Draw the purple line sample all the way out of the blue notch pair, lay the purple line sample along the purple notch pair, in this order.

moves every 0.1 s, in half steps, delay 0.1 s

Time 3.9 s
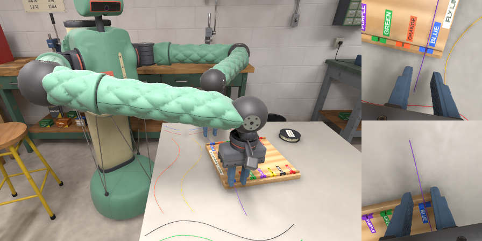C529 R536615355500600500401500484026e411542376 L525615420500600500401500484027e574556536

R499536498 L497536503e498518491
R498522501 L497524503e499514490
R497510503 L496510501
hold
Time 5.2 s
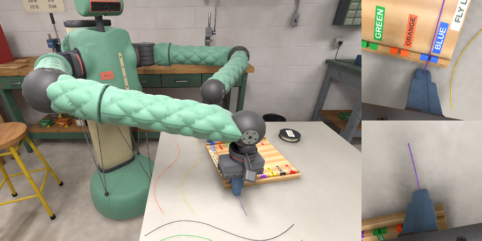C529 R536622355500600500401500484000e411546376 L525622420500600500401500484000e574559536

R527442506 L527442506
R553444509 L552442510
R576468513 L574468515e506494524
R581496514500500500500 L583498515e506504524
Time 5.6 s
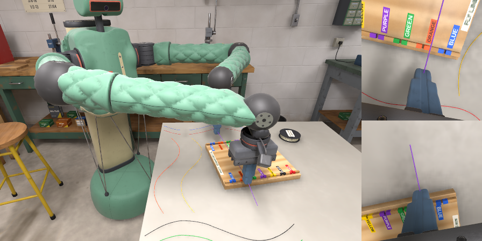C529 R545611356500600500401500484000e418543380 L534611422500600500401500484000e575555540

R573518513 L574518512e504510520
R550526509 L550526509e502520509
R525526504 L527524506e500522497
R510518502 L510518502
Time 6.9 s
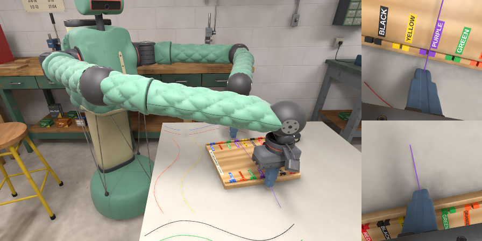C529 R560618358500600500401500484000e437549393 L549619424500600500401500484000e577558548

R497504500 L498506501
R498502501 L498502501
R500500503 L498500501
R500498503502500499500 L501498502
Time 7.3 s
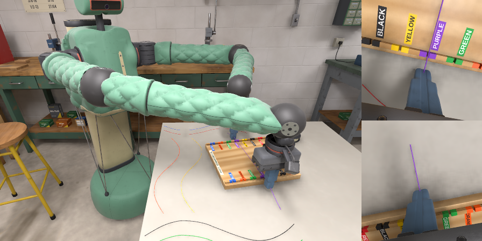C529 R560620358500600500401500484000e438550393 L550621424500600500401500484000e577558548

R500498503
R497500500500500500500 L498500501
R493506501 L494506500
R491508502 L494508500
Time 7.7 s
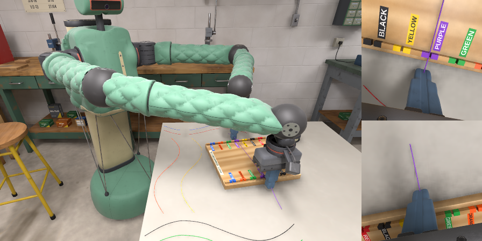C529 R561620359500600501401500484000e438551394 L550621424500600500401500484000e577559548

hold
L497496500
hold
hold
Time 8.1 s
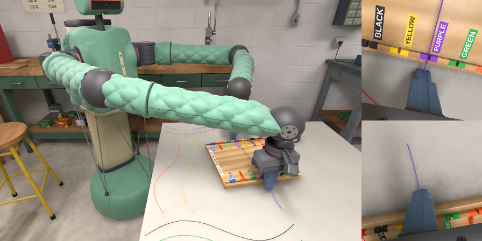C529 R561622359500600500401500484000e438551393 L550622424500600500401500484000e577559548

R496494498
R493490498
hold
R492494499
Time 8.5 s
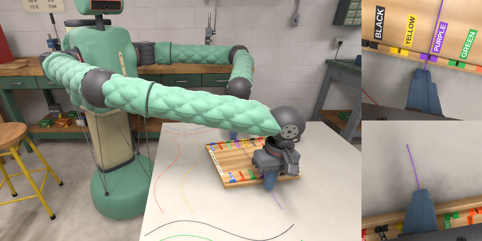C529 R560621359500600500401500484000e438551393 L550622424500600500401500484000e577559548

hold
R494498500
R498504501
R500506503
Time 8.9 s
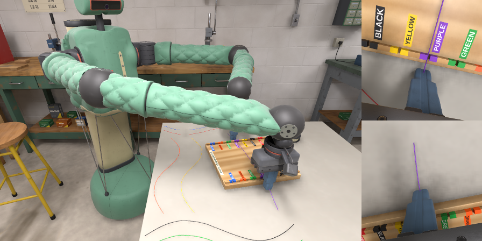C529 R560621358500600500401500484000e437551392 L550622424500600500401500484000e577559548

R500504503
hold
hold
R496496501
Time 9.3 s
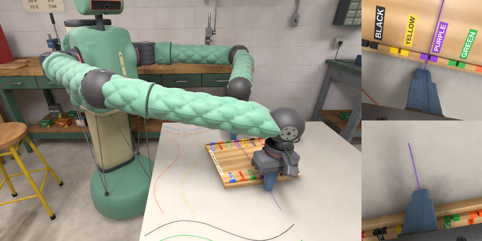C529 R560622359500600500401500484000e438552393 L550622424500600500401500484000e577559548

R496496501500500500516 L497496500502500499516
hold
hold
hold
hold
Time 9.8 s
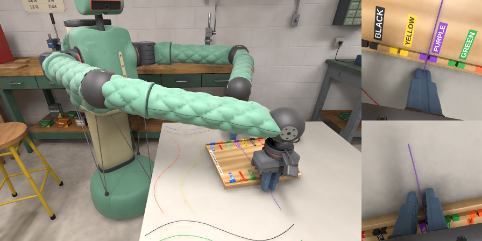C529 R560622358500600501401500484016e438552393 L550622424500600501401501484000e577559547

hold
hold
hold
R496494501499500498515 L498496501500500500515
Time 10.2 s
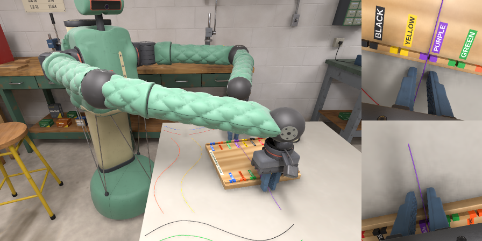C529 R560622359500600501401500484016e438552393 L550622424500600501401501484016e577559547

R497486503 L497486500
R497470503500500500540 L497470500500500500529
R495440504500500500539 L496440498
R495410504500500500540e523498520 L497412497500500500540e497470487
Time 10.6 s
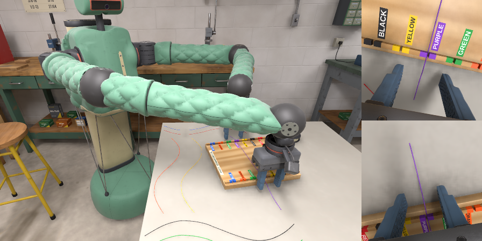C529 R560618359500600500401500484054e437550393 L550618424500600501401500484060e577558547

R495394504500500500533e527470527 L497396497500500500533e495460486
R493404504500500500528e531458532 L497398497500500500529e498464486
R495414504 L497418497e495476483
R495446504 L499446498e495486483
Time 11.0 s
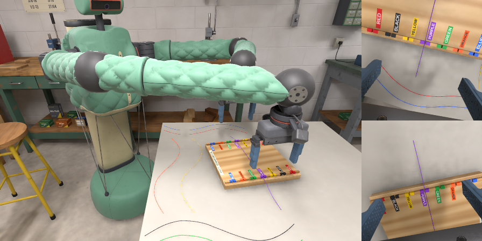C529 R560597359500600500401500484109e436539393 L550597423500600500401500484110e576549547

R497474500 L499472498
R498492501
hold
hold
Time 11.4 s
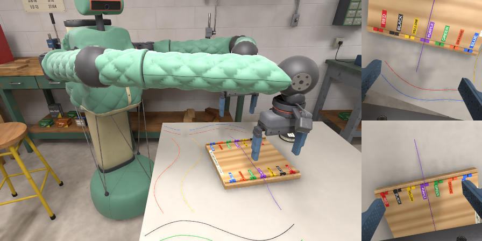C529 R560593360500600500401500484109e437536395 L550593423500600501401500484110e576546546

hold
hold
hold
R496498501 L497496503
hold
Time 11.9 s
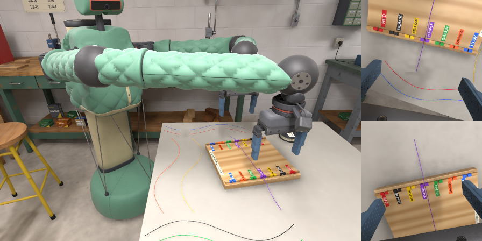C529 R560592360500600500401500484109e436536394 L550592423500600501401500484110e576546546

hold
hold
hold
hold
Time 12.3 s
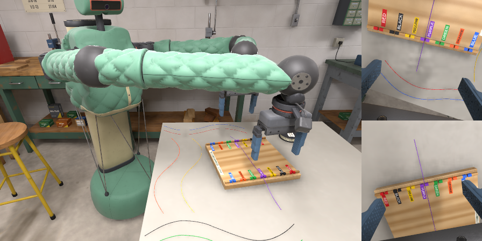C529 R560592360500600500401500484109e436536394 L550592423500600501401500484110e576546546

hold
hold
hold
hold
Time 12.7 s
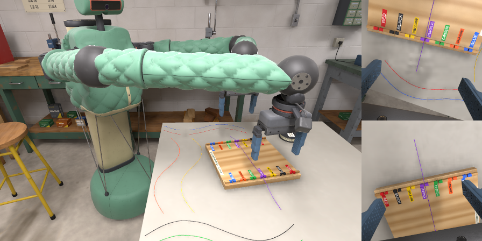C529 R560592360500600500401500484109e436536394 L550592423500600501401500484110e576546546

done
